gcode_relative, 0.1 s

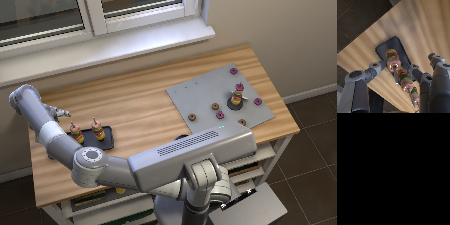R 657 403 987, 7 -8 -99, 65 -76 10, 42, tips 0 -34 176, 30 98 175, 0 32 178, -30 98 175. Base. Camera -228 314 2266, 48 -26 -84, -48 -88 0

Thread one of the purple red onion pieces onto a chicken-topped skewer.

G91 G1 X-0.1 Y0.6 Z3.0 A0.0 B0.0 C0.0 S48.1
M100 (index) 0.0 5.3 -4.4
M100 (ring) 0.0 3.2 -2.3
